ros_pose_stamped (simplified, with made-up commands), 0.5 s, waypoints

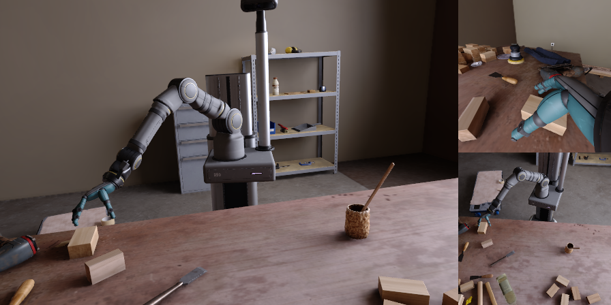R 578 -357 96, 65 21 -73, 31 -95 0, 81, tips 13 -10 103, 18 90 104, 3 90 105. Camera 1392 94 477, -97 -7 -24, -6 100 -6
pose: {position: {x: 0.5780, y: -0.3569, z: 0.0960}, orientation: {x: -0.919, y: -0.145, z: -0.361, w: 0.058}}
gripper: {position: 0.0806}
thumb: {thumb_x: 0.0126, thumb_y: -0.0104, thumb_z: 0.1033}
index: {index_x: 0.0181, index_y: 0.0895, index_z: 0.1041}
middle: {middle_x: 0.0032, middle_y: 0.0896, middle_z: 0.1051}

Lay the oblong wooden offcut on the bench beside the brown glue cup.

pose: {position: {x: 0.5719, y: -0.3919, z: 0.0862}, orientation: {x: -0.920, y: -0.141, z: -0.361, w: 0.057}}
thumb: {thumb_x: 0.0129, thumb_y: -0.0100, thumb_z: 0.1038}
index: {index_x: 0.0182, index_y: 0.0895, index_z: 0.1041}
middle: {middle_x: 0.0030, middle_y: 0.0893, middle_z: 0.1052}
